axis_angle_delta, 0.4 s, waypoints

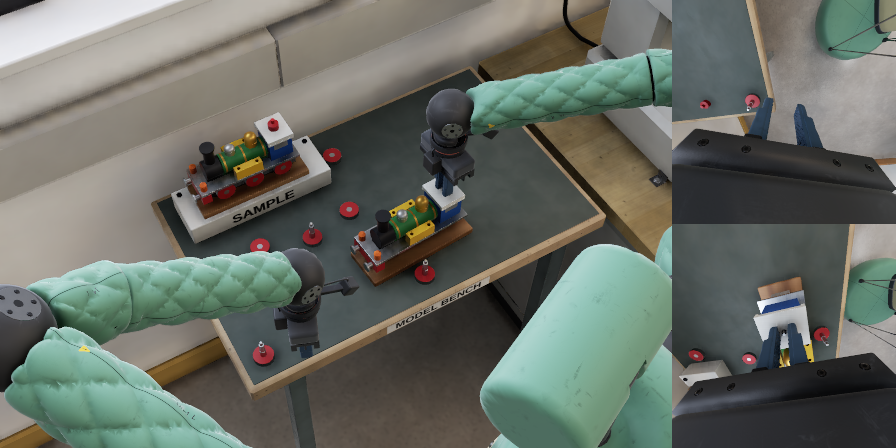R 637 -423 142, 0 0 -100, -98 18 0, 12. L 554 12 172, 1 0 -100, -82 58 -1, 31. Base. Camera -73 438 1552, 45 -37 -81, -67 -74 -4

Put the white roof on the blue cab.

right position: 0.2 -0.1 -0.2; rotation: 0.92 0.39 -0.02 0.2
left position: 0.3 -0.1 -0.1; rotation: 0.19 0.98 0.06 0.1
base: 0.0 0.0 0.0
